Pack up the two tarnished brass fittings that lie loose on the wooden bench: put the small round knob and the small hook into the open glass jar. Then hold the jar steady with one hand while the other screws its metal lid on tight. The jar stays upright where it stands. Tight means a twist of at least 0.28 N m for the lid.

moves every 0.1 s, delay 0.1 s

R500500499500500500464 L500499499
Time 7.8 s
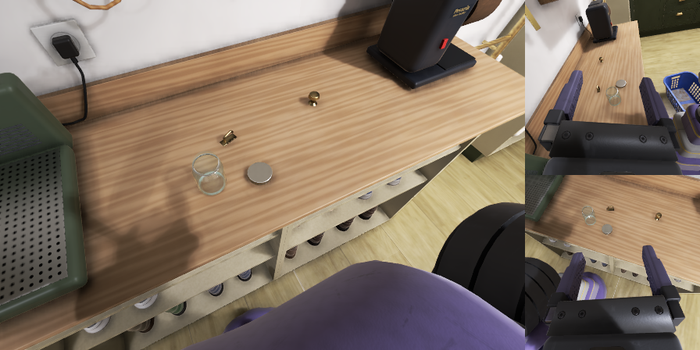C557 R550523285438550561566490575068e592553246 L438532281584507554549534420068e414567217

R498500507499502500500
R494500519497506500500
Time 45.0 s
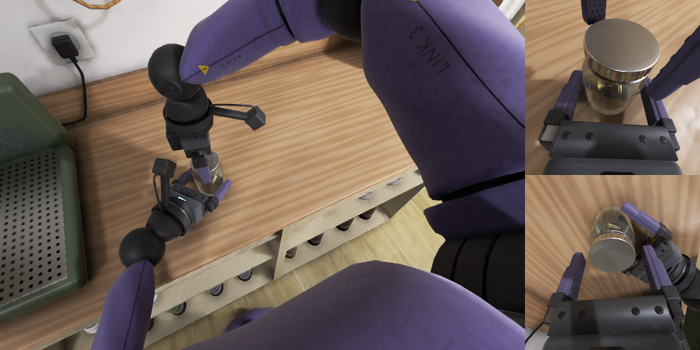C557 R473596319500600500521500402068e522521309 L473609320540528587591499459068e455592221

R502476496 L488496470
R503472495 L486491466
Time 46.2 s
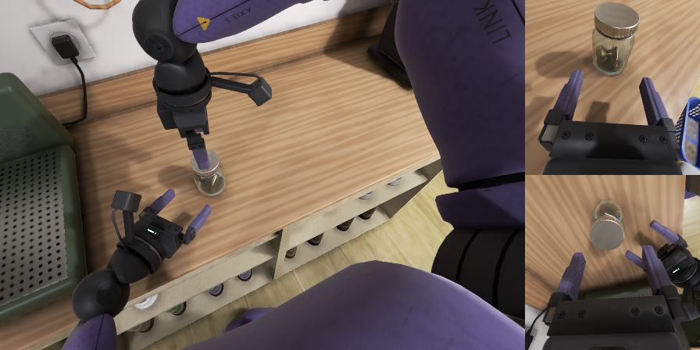C557 R475582317500600500521500402068e526513308 L466604304540528588591499459068e451591206

hold
hold
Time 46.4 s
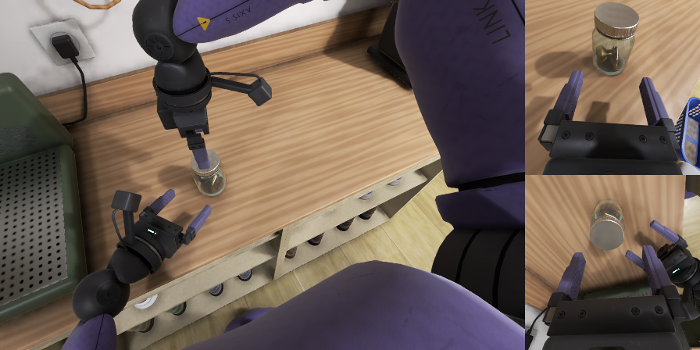C557 R475582317500600500521500402068e526513308 L466604304540528588591499459068e451591206

hold
hold
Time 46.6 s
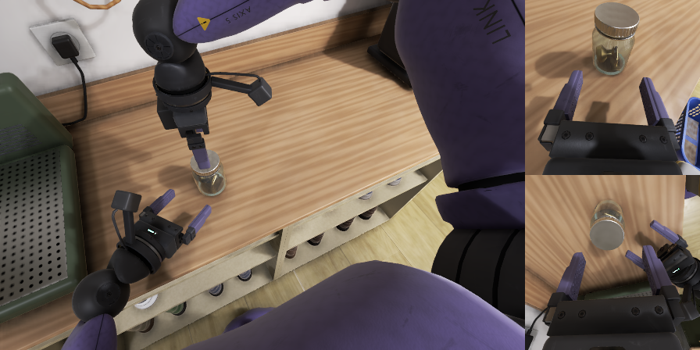C557 R475582317500600500521500402068e526513308 L466604304540528588591499459068e451591206

done
